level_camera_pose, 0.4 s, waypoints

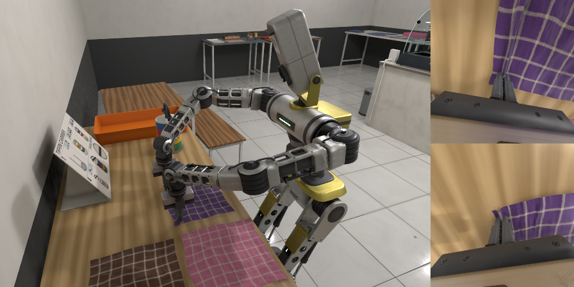R -219 746 986, 0 100 0, 93 0 36, 2. L -140 746 786, 0 100 0, 93 0 36, 2. Base. Camera 760, 0 48 88, 100 0 0
R445686496500600500593500536002 L465686446500600500593500536002 B500500500

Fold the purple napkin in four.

R448680497497600499593503536004 L467680447498600499593502536002
